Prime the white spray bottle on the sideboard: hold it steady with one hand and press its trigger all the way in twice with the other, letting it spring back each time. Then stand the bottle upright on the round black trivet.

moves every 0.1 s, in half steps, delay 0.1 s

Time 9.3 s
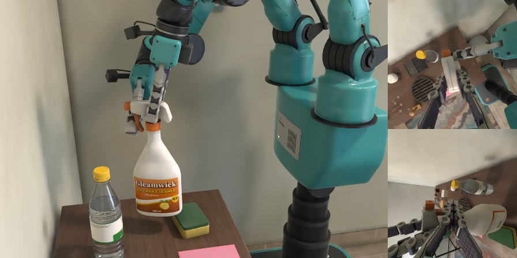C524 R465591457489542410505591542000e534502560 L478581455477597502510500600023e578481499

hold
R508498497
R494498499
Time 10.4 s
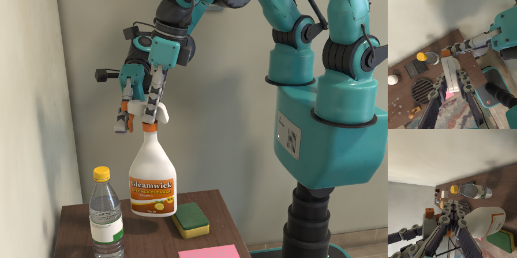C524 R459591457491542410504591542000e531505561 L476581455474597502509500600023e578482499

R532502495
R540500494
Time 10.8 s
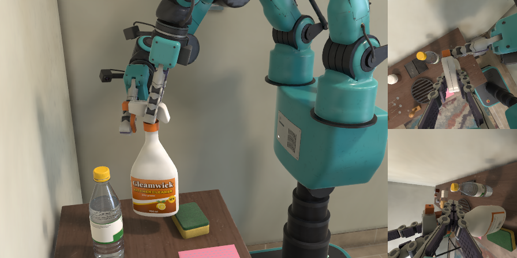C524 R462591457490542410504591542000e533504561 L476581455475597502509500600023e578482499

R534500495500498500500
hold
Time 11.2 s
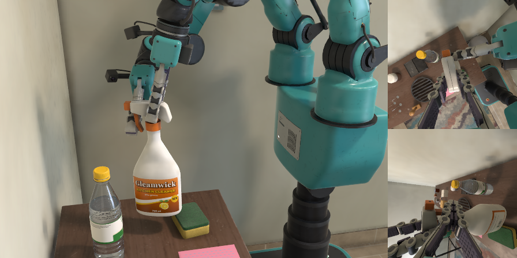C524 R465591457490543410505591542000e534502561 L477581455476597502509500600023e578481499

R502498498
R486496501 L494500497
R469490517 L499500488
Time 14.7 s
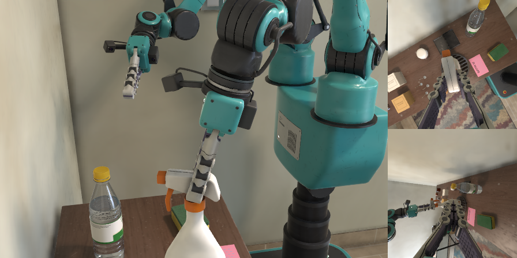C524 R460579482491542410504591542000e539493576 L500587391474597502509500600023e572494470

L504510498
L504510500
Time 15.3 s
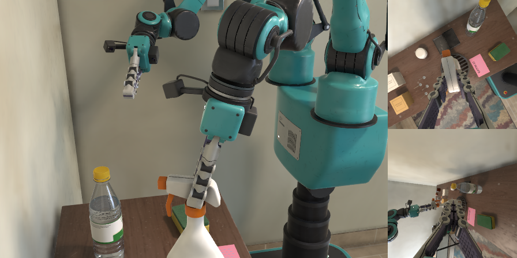C524 R460579482491542410504591542000e539493576 L500590391474597502509500600023e572494469

R502502496
hold
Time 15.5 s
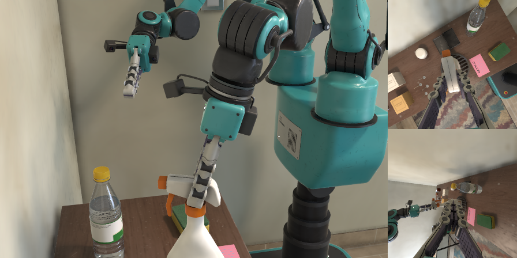C524 R460579482491542410504591542000e539493575 L500590391474597502509501600023e571494469

hold
hold
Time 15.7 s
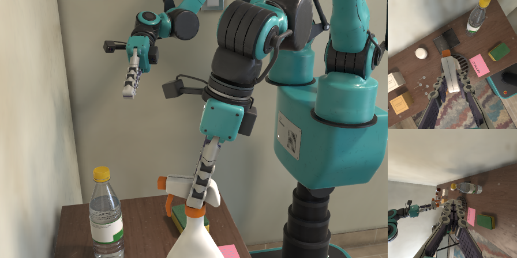C524 R460579482491542410504591542000e539493575 L500590391474597502509500600023e572494469

hold
L502500498
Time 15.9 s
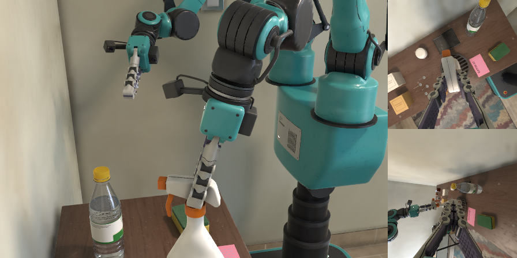C524 R460579482491542410504591542000e539493576 L500590391474597502509500600023e572494469

L502502498
hold
hold
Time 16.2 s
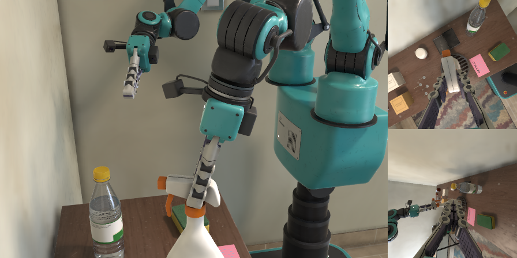C524 R460579482491542410504591542000e539493576 L500590391474597502509500600023e571494469

L504498498
hold
hold
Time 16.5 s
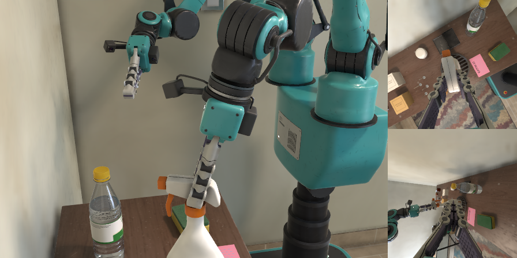C524 R460579482491542410504591542000e539493576 L500590391474597502509500600023e572494469

hold
hold
hold
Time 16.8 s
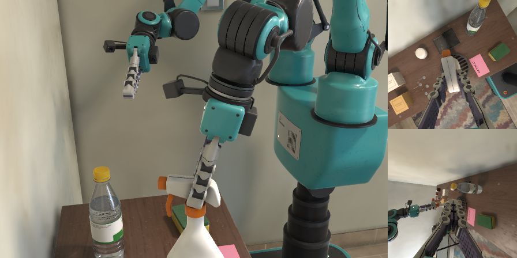C524 R460579482491542410504591542000e539493576 L500590391474597502509500600023e572494469

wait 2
L504496498500500500540
L502502498
L502506498
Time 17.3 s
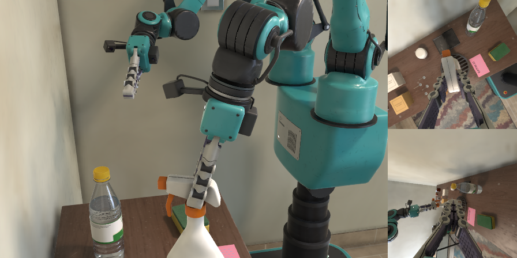C524 R460579482491542410504591542000e539493576 L500590391474597502509500600023e572494469

hold
hold
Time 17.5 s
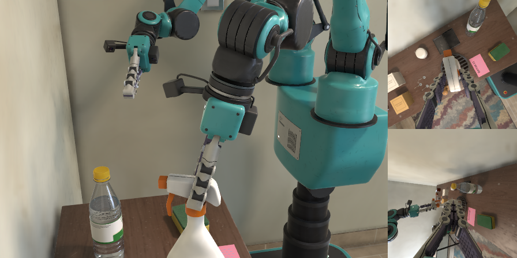C524 R460579482491542410504591542000e539493576 L500589391474597502509500600048e572494469

hold
hold
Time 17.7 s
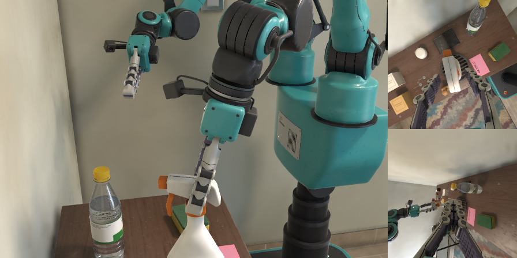C524 R460579482491542410504591542000e539493575 L500590391474597502509500600063e571494469

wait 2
L504492498
L508478497
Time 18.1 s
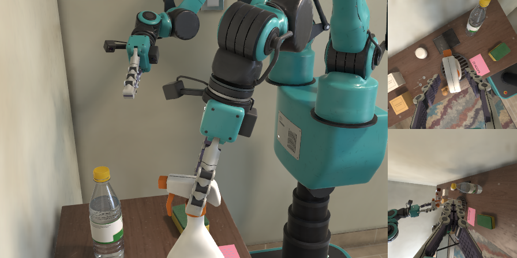C524 R460579482491542410504591542000e539493575 L500590391474597502509500600063e571494469

L516454497
L522430498
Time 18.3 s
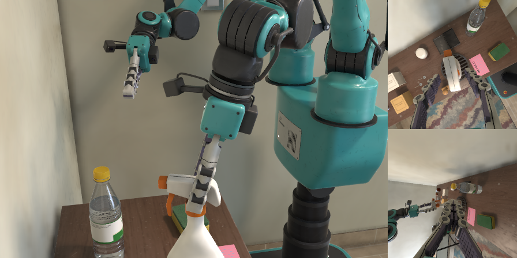C524 R460579482491542410504591542000e539493575 L500588391474597502509500600063e572494469

L530406497
L534388495
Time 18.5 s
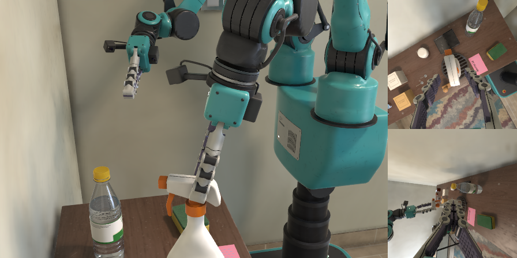C524 R460579482491542410504591542000e539493575 L502581391474597502509500600063e574492472

L536382495
L534388495
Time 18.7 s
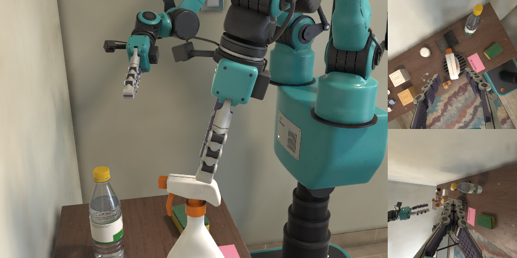C524 R460579482491542410504591542000e539493575 L504574391474597502509500600063e575491473

L528406495
L522428496
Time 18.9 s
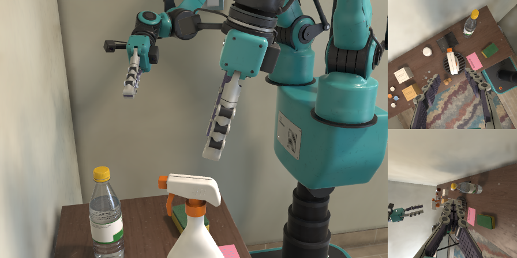C524 R460579482491542410504591542000e539493575 L507563390474597502509500600063e578488476

L516454497
L510476497
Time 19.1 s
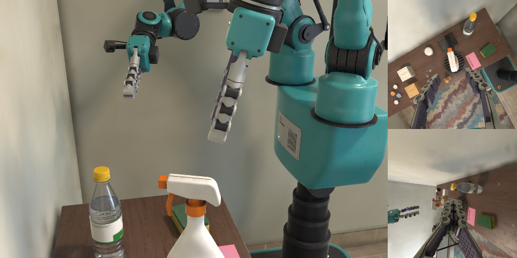C524 R460579482491542410504591542000e539493575 L508558390474597502509500600063e579488477

hold
hold
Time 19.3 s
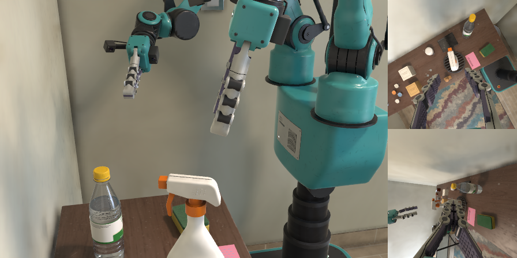C524 R460579482491542410504591542000e539493575 L509557390474597502509500600063e579488477

hold
hold
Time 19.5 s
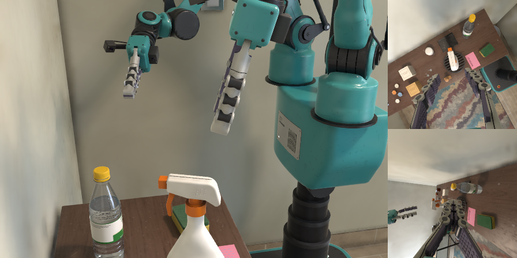C524 R460579482491542410504591542000e539493575 L509557390474597502509500600063e580487477

hold
hold
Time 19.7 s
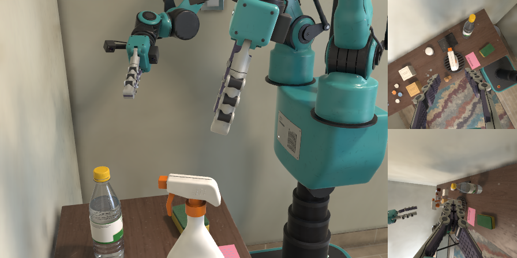C524 R460579482491542410504591542000e539493575 L509557390474597502509500600063e580487477

hold
hold
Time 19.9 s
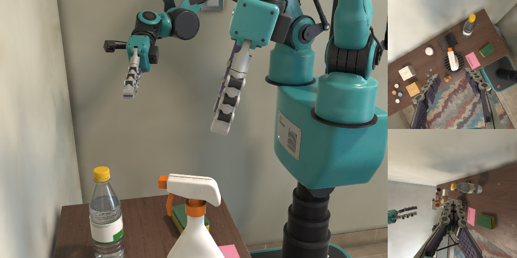C524 R460579482491542410504591542000e539493575 L509557390474597502509500600063e580487477

hold
hold
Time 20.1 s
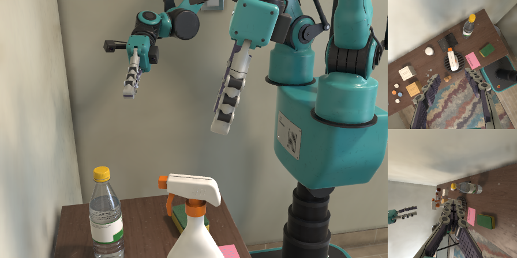C524 R460579482491542410504591542000e539493575 L509557390474597502509500600063e580487477

done
